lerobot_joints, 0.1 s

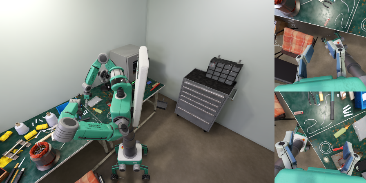R joints 149 8 21 120 -41 -27 38, 462 -192 389, 20 4 -98, 17 -99 -1, 116. L joints 136 28 61 120 113 63 -117, 419 116 471, 20 -8 -98, -30 -95 2, 40. Torso joints 426. Base. Camera -116 836 1351, 1 -79 -61, -100 -1 -1
{"right_j1.pos": 149.4, "right_j2.pos": 8.4, "right_j3.pos": 20.6, "right_j4.pos": 119.5, "right_j5.pos": -40.7, "right_j6.pos": -27.1, "right_j7.pos": 38.2, "right_grip.pos": 100, "left_j1.pos": 135.6, "left_j2.pos": 28.1, "left_j3.pos": 61.4, "left_j4.pos": 120.0, "left_j5.pos": 112.6, "left_j6.pos": 62.5, "left_j7.pos": -117.4, "left_grip.pos": 34, "t1.pos": 425.6, "forward.pos": 0.0, "left.pos": 0.0, "turn_left.pos": 0.0}

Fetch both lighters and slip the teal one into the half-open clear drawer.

{"right_j1.pos": 142.4, "right_j2.pos": 6.3, "right_j3.pos": 20.2, "right_j4.pos": 114.3, "right_j5.pos": -43.2, "right_j6.pos": -23.2, "right_j7.pos": 35.9, "right_grip.pos": 66, "left_j1.pos": 130.4, "left_j2.pos": 24.9, "left_j3.pos": 58.5, "left_j4.pos": 119.7, "left_j5.pos": 105.1, "left_j6.pos": 55.7, "left_j7.pos": -119.3, "left_grip.pos": 34, "t1.pos": 425.8, "forward.pos": 0.4, "left.pos": 0.0, "turn_left.pos": 0.0}
